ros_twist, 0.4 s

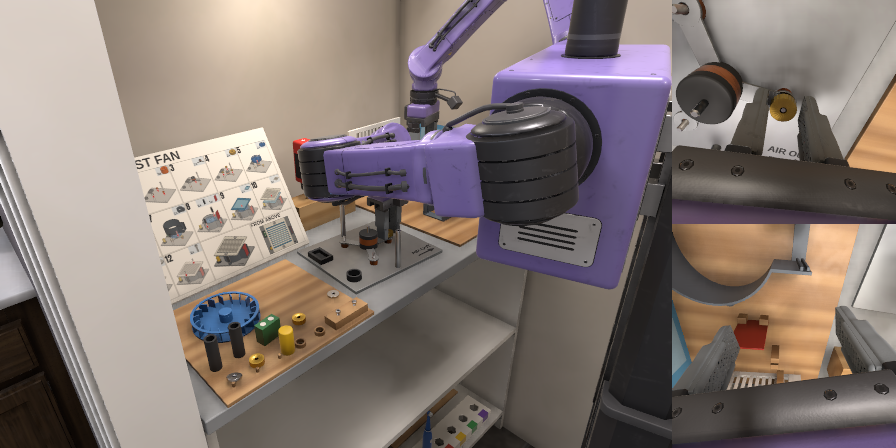R 432 -362 172, 0 0 -100, 0 100 0, 94. L 418 -144 39, 1 1 -100, -23 -97 -1, 31. Base. Camera -16 702 522, 51 -74 -44, -84 -55 -5

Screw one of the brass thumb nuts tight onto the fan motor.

right_twist: {linear: {x: 0.000, y: 0.000, z: 0.000}, angular: {x: 0.00, y: 0.00, z: 0.00}}
right_gripper: {position: 0.094}
left_twist: {linear: {x: 0.001, y: 0.001, z: -0.001}, angular: {x: -0.02, y: 0.00, z: 2.04}}
left_gripper: {position: 0.031}
cmd_vel: {linear: {x: 0.000, y: 0.000}, angular: {z: 0.000}}
